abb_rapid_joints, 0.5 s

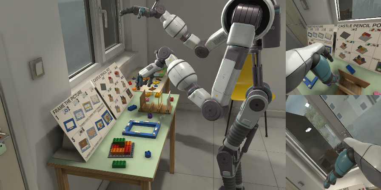R joints 54 20 -11 92 74 -55 43, 822 -78 1349, 7 98 -21, 98 -3 19, 119, tips 21 -14 152, 30 130 154, 6 130 155. L joints 16 12 -16 124 -19 -102 76, 583 206 938, 26 -16 -95, -50 -86 1, 38, tips 21 -18 153, 21 -98 155, 8 -55 93. Torso joints 558. Camera -133 1556 1510, 44 -81 -38, -89 -46 -3
T_ROB_R: MoveAbsJ [54.5,20.2,-11.2,92.3,74.1,-55.0,43.1], vmax, fine, tool0;
T_ROB_R: g_MoveTo 119.0;
T_ROB_R: Set_thumb [21.3,-13.6,151.9];
T_ROB_R: Set_index [29.9,129.6,153.6];
T_ROB_R: Set_middle [5.8,130.2,154.5];
T_ROB_L: MoveAbsJ [16.3,12.4,-16.4,124.2,-18.8,-102.5,75.9], vmax, fine, tool0;
T_ROB_L: g_MoveTo 38.0;
T_ROB_L: Set_thumb [20.9,-18.1,153.2];
T_ROB_L: Set_index [21.0,-98.1,155.0];
T_ROB_L: Set_middle [8.3,-54.9,92.5];
Set_torso [558.2];

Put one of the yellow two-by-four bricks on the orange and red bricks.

T_ROB_R: MoveAbsJ [54.5,20.2,-11.1,92.3,74.2,-55.1,43.1], vmax, fine, tool0;
T_ROB_R: Set_thumb [21.2,-13.5,151.9];
T_ROB_R: Set_middle [5.7,130.2,154.5];
T_ROB_L: MoveAbsJ [22.6,11.8,-30.8,119.2,-14.5,-97.5,74.8], vmax, fine, tool0;
T_ROB_L: g_MoveTo 37.8;
T_ROB_L: Set_thumb [21.0,-17.8,153.2];
T_ROB_L: Set_index [20.9,-98.3,155.0];
T_ROB_L: Set_middle [8.3,-55.0,92.2];
